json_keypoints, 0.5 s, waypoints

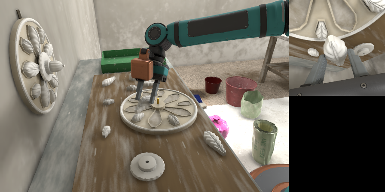R 722 -116 121, 25 49 -83, -90 44 0, 45. Camera 700 495 488, 3 -86 -50, -100 -2 -4
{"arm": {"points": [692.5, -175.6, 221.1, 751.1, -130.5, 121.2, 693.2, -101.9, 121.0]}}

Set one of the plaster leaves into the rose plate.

{"arm": {"points": [576.6, -301.8, 203.3, 640.6, -271.2, 102.8, 600.0, -234.9, 102.7]}}
